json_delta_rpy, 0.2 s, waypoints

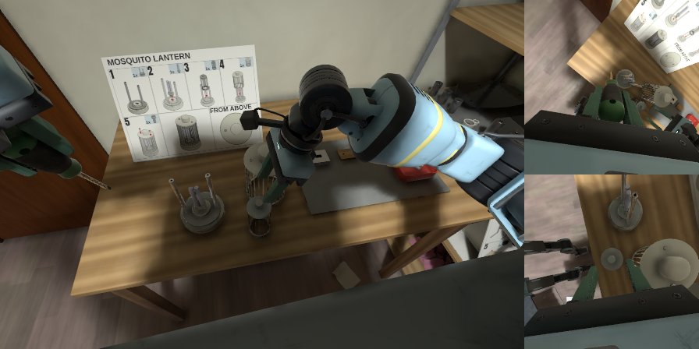R 442 -83 947, 1 38 -93, 100 -3 0, 50. L 403 190 1140, 35 4 -94, 45 -88 14, 32. Base. Head -12 52. Camera 172 -16 1339, 60 -13 -79, -21 -98 0

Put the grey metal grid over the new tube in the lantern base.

{"right": {"position": {"x": -2.2, "y": -5.6, "z": -4.0}, "rotation": {"roll": -0.5, "pitch": -0.1, "yaw": 0.2}}, "left": {"position": {"x": 0.1, "y": 0.3, "z": 0.4}, "rotation": {"roll": -0.2, "pitch": 0.2, "yaw": 0.4}, "grip": 0.00}, "base": {"forward": -0.1, "left": 0.3, "turn_left": 0.0}, "head": {"pan": 0.5, "tilt": -0.1}}
